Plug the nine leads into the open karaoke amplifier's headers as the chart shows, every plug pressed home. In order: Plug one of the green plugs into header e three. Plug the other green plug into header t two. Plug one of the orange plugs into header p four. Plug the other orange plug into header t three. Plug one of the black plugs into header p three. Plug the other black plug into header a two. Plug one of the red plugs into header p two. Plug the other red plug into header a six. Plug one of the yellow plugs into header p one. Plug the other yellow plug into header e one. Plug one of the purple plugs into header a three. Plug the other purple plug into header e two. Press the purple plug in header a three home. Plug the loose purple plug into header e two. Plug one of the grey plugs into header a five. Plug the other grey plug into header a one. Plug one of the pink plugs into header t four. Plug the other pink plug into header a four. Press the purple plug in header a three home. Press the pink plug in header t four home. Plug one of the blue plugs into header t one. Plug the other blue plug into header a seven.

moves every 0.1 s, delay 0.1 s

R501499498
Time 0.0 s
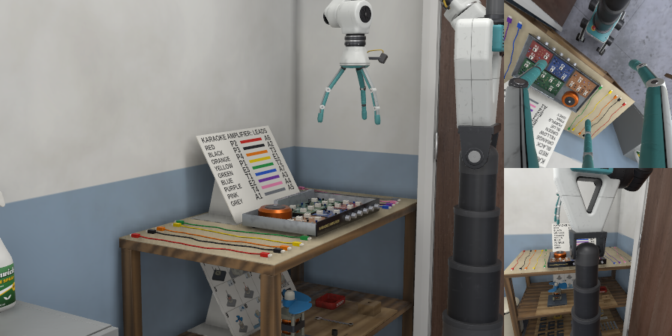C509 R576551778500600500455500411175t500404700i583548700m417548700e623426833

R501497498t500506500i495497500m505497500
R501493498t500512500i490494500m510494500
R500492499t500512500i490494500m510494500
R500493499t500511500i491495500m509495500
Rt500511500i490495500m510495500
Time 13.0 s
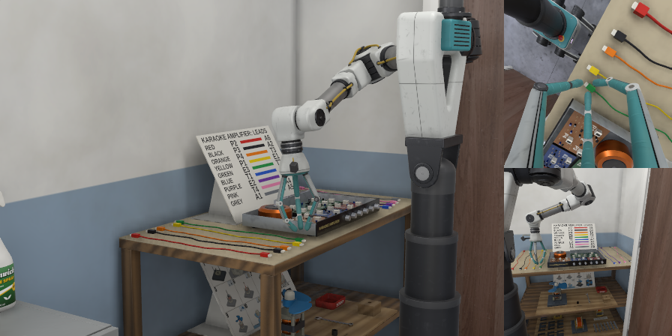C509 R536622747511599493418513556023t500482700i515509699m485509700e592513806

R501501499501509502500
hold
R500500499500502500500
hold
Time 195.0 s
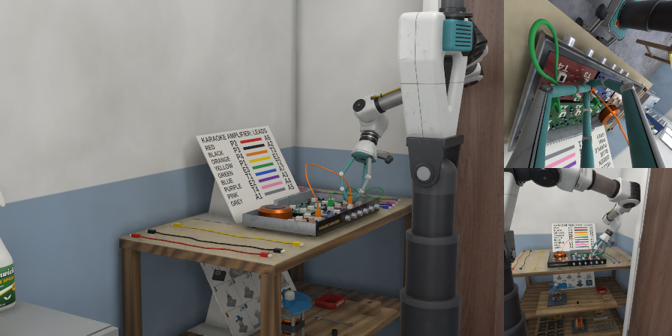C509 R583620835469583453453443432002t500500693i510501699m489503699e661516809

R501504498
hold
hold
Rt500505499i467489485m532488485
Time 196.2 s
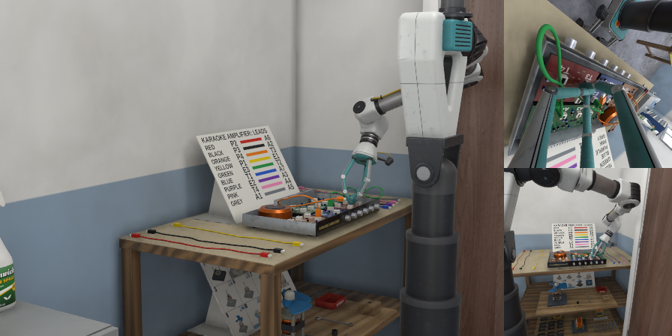C509 R583622835469583453453444432005t500510691i496487694m497498698e661516809

Rt500493504m515495494
Rt500495503i488504497m518493492
hold
hold
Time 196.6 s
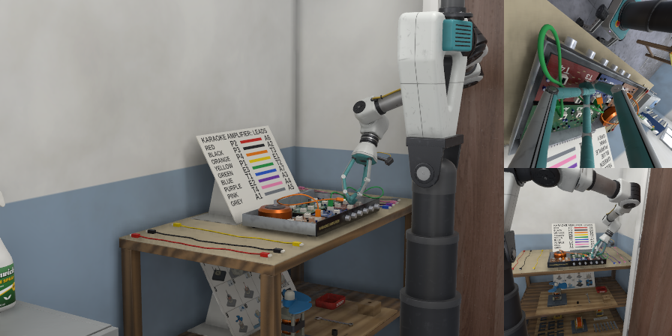C509 R583622835469583453453444432005t500510691i496487695m497498699e661516809

hold
Rt500495503
hold
hold
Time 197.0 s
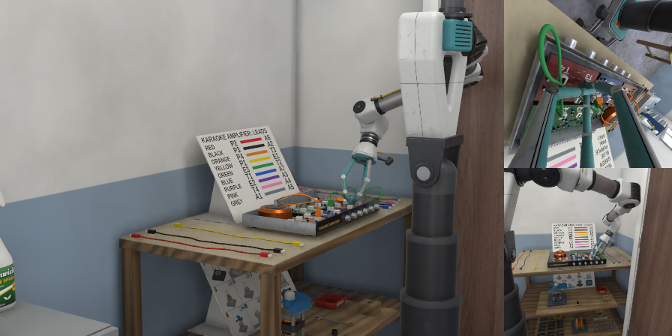C509 R583622835469583453453444432006t500510692i496487695m497498699e661516809

hold
R500495498i492501497m516494493
R500490498t500487505i502507500m507500496
R500484498t500477507i515514503m494507499
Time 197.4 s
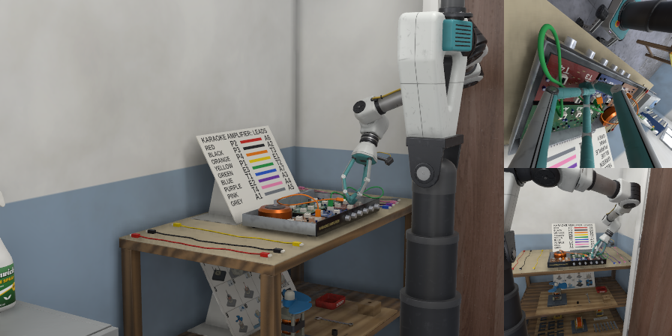C509 R583621835469583453453444432006t500510692i496487695m497498699e662516809

R500480499501500499500t500473507i519521504m488511500
R499476498502502496500t500475507i515520505
R498473497503505493500i506510502
R494474494504508488500i502503501
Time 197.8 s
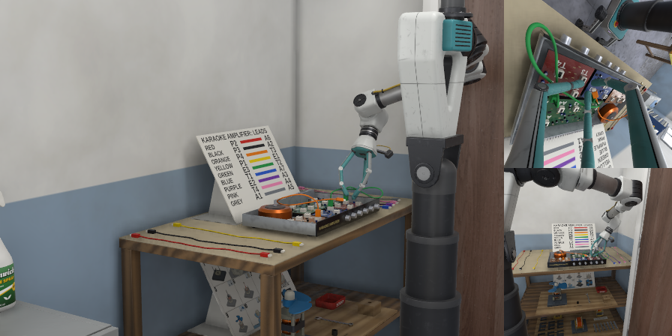C509 R583615835470584454451446432021t500483699i515507699m486508699e664514809

R490477491506511484500
R486482489508513480500
R483485488509515479500
R480488486510516479500
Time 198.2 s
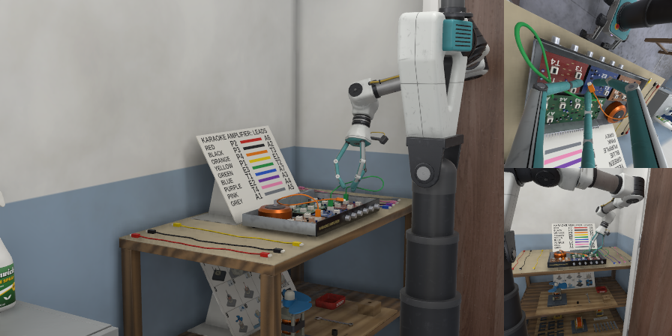C509 R581609834481591463435460436023t500482699i516509700m485509699e665510809

R480489486511517479500
R480491485512517479500e473505507
R481492486514518480500
R482494487514518481500
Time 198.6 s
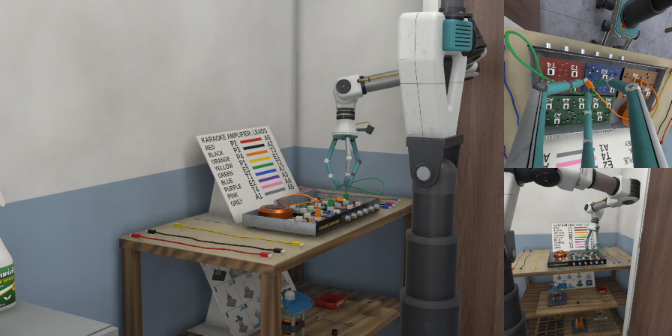C509 R576607830498597476417485447023t500482699i516509700m485509699e660512811

R484496488515518482500
R488499490514516484500
R492501493513513487500
R496502495510510490500
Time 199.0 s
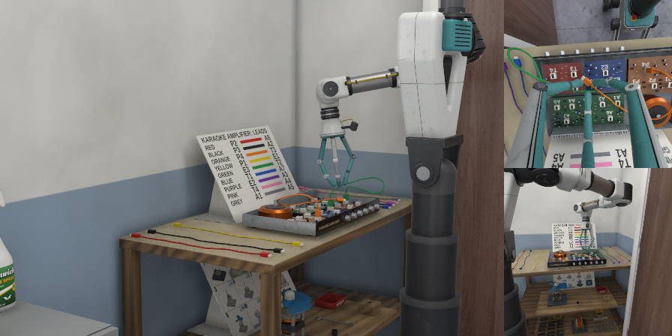C509 R571606828515598490408510463023t500482699i516509700m485509699e649514813

R498502497507507493500
R499501498504505496500
hold
R501499498501501499500
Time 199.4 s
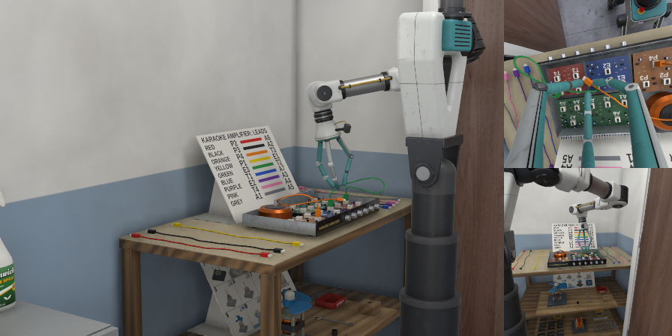C509 R571607828522598496406520472023t500482699i516509700m485509699e644516813

R501499498
hold
hold
hold
R506499495499500496500
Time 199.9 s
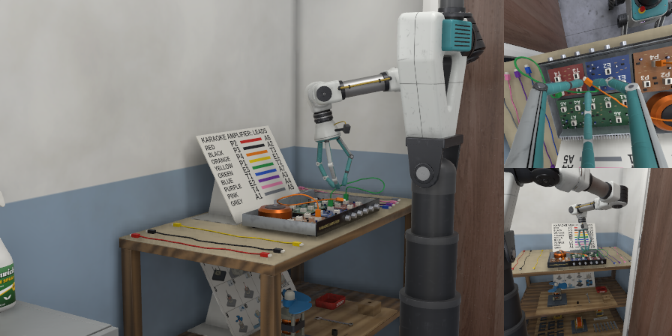C509 R571607828522597496406521473023t500482699i516509700m485509699e643516813

R510500492498499492500
R510505493497499487500
R504510497496499485500
R497515503495499482500
